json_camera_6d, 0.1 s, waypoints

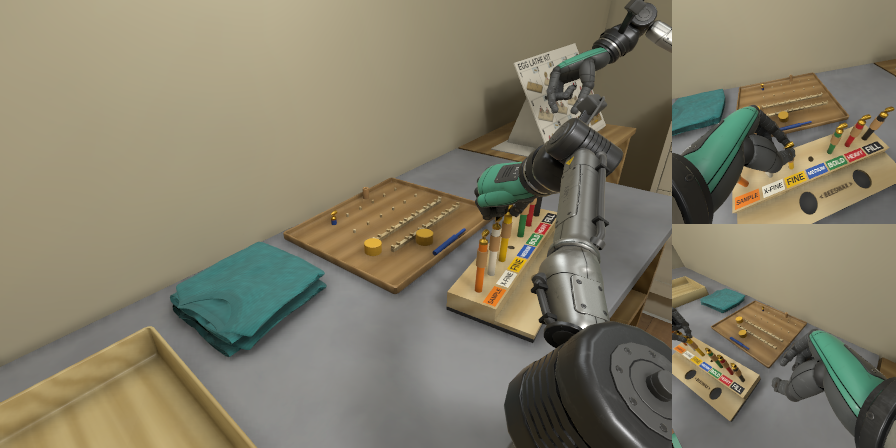R 486 -247 917, -21 98 -5, -89 -17 43, 11, tips 15 29 125, 15 65 126, 6 43 74, -10 41 66, -21 39 59. L 287 -24 723, 35 54 77, 77 29 -56, 0, tips 18 -37 124, 17 -54 125, 7 -43 67, -10 -41 60, -22 -40 54. Base. Camera 489, -7 -87 -48
{"right": {"position": [0.486, -0.247, 0.917], "rotation": [-0.407, -0.132, -0.904, -0.890, -0.165, 0.425], "gripper": 0.011, "thumb": [0.015, 0.029, 0.125], "index": [0.015, 0.065, 0.126], "middle": [0.006, 0.043, 0.074], "ring": [-0.010, 0.041, 0.066], "little": [-0.021, 0.039, 0.059]}, "left": {"position": [0.287, -0.024, 0.723], "rotation": [0.526, -0.791, 0.314, 0.774, 0.292, -0.561], "gripper": 0.000, "thumb": [0.018, -0.037, 0.124], "index": [0.017, -0.054, 0.125], "middle": [0.007, -0.043, 0.067], "ring": [-0.010, -0.041, 0.060], "little": [-0.022, -0.040, 0.054]}, "base": [0.000, 0.000, 0.000]}

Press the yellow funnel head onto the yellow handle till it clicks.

{"right": {"position": [0.485, -0.247, 0.918], "rotation": [-0.404, -0.122, -0.907, -0.892, -0.166, 0.420], "gripper": 0.011, "thumb": [0.015, 0.029, 0.125], "index": [0.014, 0.066, 0.125], "middle": [0.006, 0.043, 0.074], "ring": [-0.010, 0.041, 0.065], "little": [-0.021, 0.039, 0.059]}, "left": {"position": [0.287, -0.025, 0.723], "rotation": [0.518, -0.788, 0.331, 0.783, 0.281, -0.556], "gripper": 0.000, "thumb": [0.015, -0.044, 0.122], "index": [0.017, -0.047, 0.123], "middle": [0.007, -0.044, 0.066], "ring": [-0.011, -0.042, 0.059], "little": [-0.022, -0.040, 0.054]}, "base": [-0.001, 0.000, 0.000]}
